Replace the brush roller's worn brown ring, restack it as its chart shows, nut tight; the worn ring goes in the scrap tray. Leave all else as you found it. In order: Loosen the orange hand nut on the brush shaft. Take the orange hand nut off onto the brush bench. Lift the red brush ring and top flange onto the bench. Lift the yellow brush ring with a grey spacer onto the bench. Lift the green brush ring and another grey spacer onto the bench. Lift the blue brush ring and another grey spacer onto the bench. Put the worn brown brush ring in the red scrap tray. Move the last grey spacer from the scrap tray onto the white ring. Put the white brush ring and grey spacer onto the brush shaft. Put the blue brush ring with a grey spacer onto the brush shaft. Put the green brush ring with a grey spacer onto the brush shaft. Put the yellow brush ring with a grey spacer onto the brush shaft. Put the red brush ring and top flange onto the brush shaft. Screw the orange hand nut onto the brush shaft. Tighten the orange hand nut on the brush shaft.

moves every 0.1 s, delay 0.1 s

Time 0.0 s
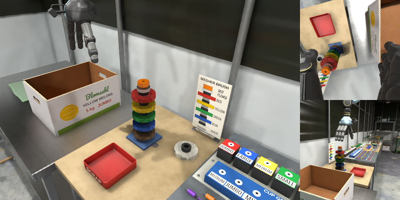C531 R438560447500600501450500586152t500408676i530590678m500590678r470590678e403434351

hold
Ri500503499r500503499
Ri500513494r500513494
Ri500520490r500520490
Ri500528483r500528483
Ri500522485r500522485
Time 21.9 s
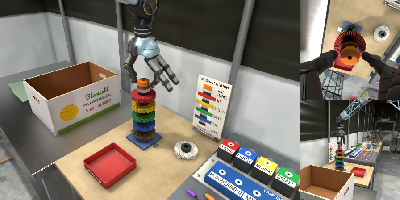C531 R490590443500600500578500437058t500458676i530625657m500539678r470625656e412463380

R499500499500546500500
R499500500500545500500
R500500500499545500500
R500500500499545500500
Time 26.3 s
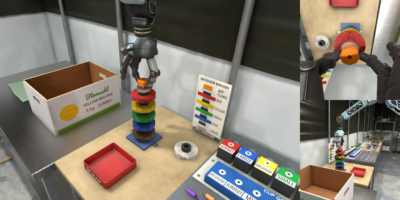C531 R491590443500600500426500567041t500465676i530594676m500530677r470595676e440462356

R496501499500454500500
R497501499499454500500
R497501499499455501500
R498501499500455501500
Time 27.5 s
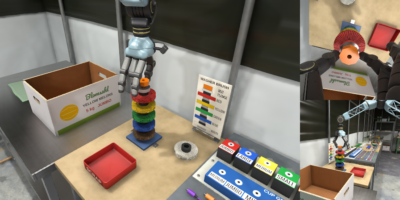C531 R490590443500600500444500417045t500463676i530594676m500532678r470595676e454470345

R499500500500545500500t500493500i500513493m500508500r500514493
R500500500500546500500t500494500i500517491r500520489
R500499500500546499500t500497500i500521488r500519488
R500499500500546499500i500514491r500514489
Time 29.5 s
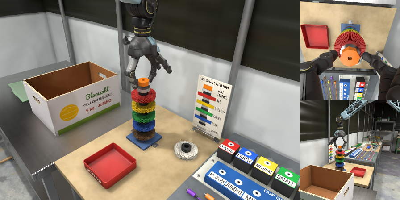C531 R490590443500600500581500558058t500458676i530625657m500540678r470624657e424460370

R500500499500545499500e482501515
R499500499500546500500
R499499499500546500500
R500500499500545499500
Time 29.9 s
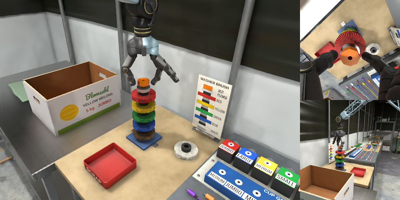C531 R490590443500600500600500492058t500458676i530625657m500540678r470624657e417461376

R500500499500545499500
R500499500500546500500
R500499500500546500500
R500500500500545500500
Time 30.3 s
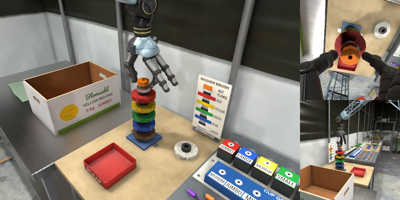C531 R490590443500600500571500429058t500458676i530625657m500540678r470624657e410463381

R499500499500545500500
R500500499500546500500t500501500m500499500
R500500500499546499500t500505500m500496500
R500500500499546499500t500508500m500492500
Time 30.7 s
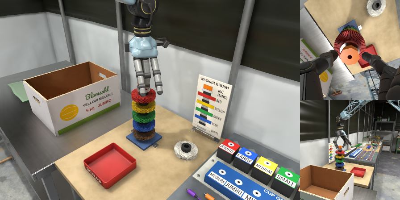C531 R490590443500600501517501401058t500458676i530625657m500540678r470624657e406465385

R499500500500533500500t500511500m500490500
R500500500500514500500t500507500m500493500
R501499499500503500500t500505499i500498502m500493499r500498502
Rt500510497i500493505m500486496r500495505
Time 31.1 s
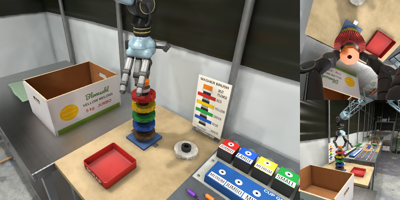C531 R490590443500600500470500405042t500466676i530625657m500531678r470624657e402467388

Rt500516495i500493506m500476492r500493506
R501500499500487500500t500517495i500492506m500476492r500492506
R501499499500469500500t500519495i500492506m500475492r500492506
R501499500500458500500i500492506r500492506
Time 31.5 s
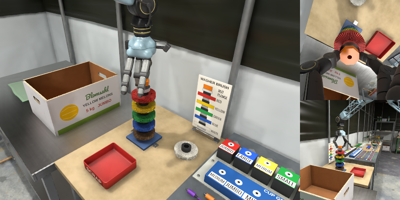C531 R490590443500600500477500403038t500467675i530618663m500529677r470617663e403467388

R501499500500454500500i500492505r500492505
R501500500500454500500i500492505m500474491r500492505
R501500500500454500500t500517495i500492505r500492505e512494490
R501500500500454501500i500492505r500492505
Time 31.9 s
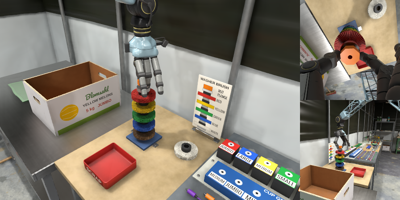C531 R490590443500600500550499413038t500468676i530607670m500530678r470607670e409463382

R501500501500454501500i500492504r500492505
R501500501501454500500
R501500501501454500500
R500500502500453501500i500496502r500499500
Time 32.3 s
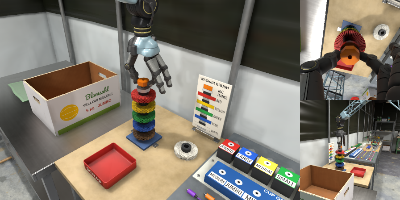C531 R490590442501600500594499466038t500468676i530598675m500530678r470599675e416461376

R500500502500453501500
R500500502501452501500
R499500502501452501500i500499500r500498501
R499500502500452500500
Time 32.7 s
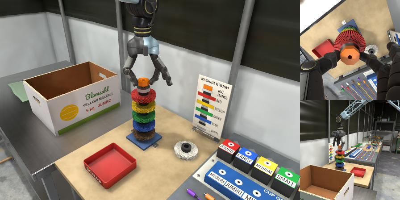C531 R491590443500600500593500537038t500468676i530595677m500530678r470598675e423460371

R498500503500452500500
R498500503500452501500
R498500502500452501500
R497500502500452501500
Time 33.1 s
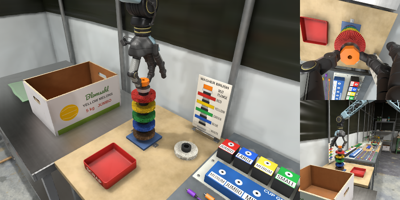C531 R491590443501600500553500585038t500468676i530594676m500530678r470596676e427460366

R497500502500452501500
R496501502500452501500
R496501501500452501500
R496501501500453501500
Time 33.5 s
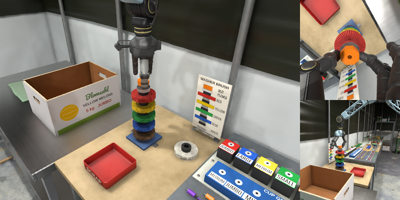C531 R491590443501600500483500599038t500468676i530594676m500529677r470596676e434460361

R496501500499454501500e511504491
R496501500499454500500
R496501500500454501500
R496501499500454501500
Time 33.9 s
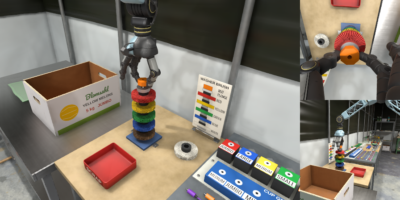C531 R490590443501600500423501564038t500467676i530594676m500529677r470596676e440462356

R497501499500454501500
R497500499499454501500
R497500499499454501500
R497500499500454500500
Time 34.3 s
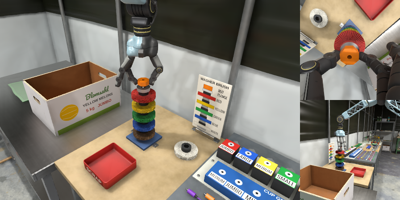C531 R490589443500600500400500490038t500467676i530594676m500529677r470596676e448465350

R498500499500454500500
R499499499500455501500
R499499499500455501500
R499499499500468501500
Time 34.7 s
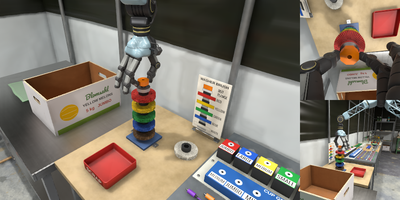C531 R490589443500600500430500429038t500467676i530594676m500529677r470596676e454469345

R499499500500487500500
hold
hold
R500491500
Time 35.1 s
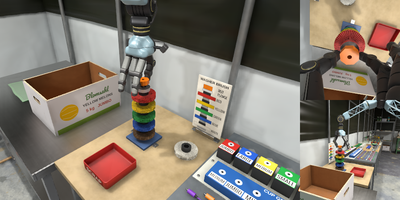C531 R490589443501600500446500416038t500467676i530594676m500529677r470596676e454469344

R498483499
R488482498500502500500
R477489497500503500500
R464501497500503500500
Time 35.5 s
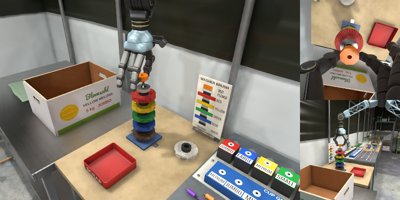C531 R488584442500600500445501416038t500467676i530594676m500529677r470596676e453466343

R454514496500503501500
R457531497499504501500
R466545499499504500500
R475555500500503500500
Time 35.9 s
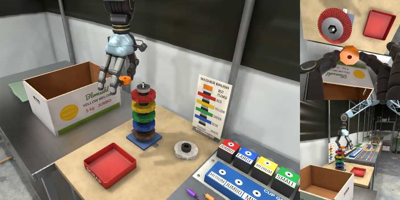C531 R470589441500600500441500419038t500467676i530594676m500529677r470596676e447461344

R479558501500503500500
R483559501500505500500
R485560501500507500500
R483559500501511500500
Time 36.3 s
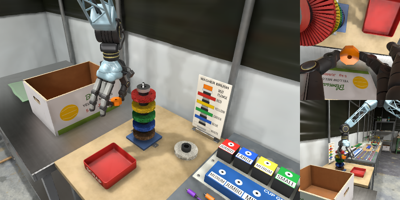C531 R461615442500600499436500423038t500467676i530594676m500529677r470596676e448470355

R482558500501514500500
R482557500500517500500
R484555499500518500500
R490546499501514499500
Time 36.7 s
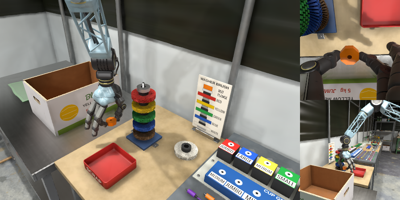C531 R452644442499600499419499441038t500467676i530594676m500529677r470596676e446487371

R497534499501508499500t500514496m500481494
R500522499t500505499m500494499
R500515499t500499500m500500501
R500506500500500500500m500500499
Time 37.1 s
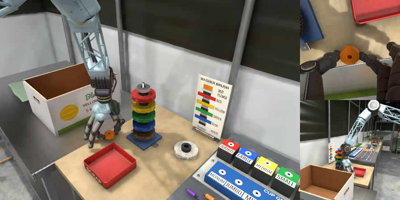C531 R450657442500600500414500450039t500467676i530594676m500530678r470596676e445493375

R500501500t500499500m500500499
Rt500499500m500500499
Rt500496500m500502500
Rt500492500i500510495m500506500r500510495
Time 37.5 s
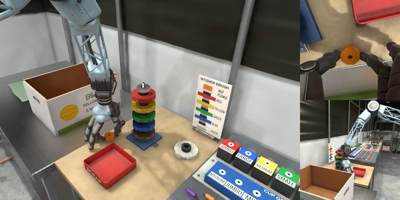C531 R450659442500600500413500450042t500466676i530594676m500532678r470596676e445494376

R500501500t500489500i500517491m500509500r500517490
Rt500489500i500517491m500507500r500517490
Rt500490500i500516489m500505500r500515490
Ri500514489m500504501r500513490
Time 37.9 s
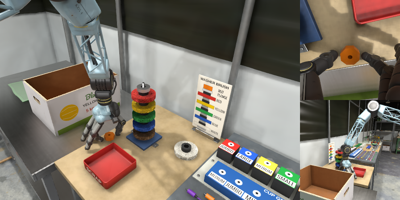C531 R450659442500600500414500450060t500456676i530613666m500539677r470615666e445494376

R500494500t500492500i500511491m500508501
R500484499t500490500m500512501r500505495
R500470498500506500500t500493500i500504497m500511500r500505496
R499460495500514500500t500493500m500509500
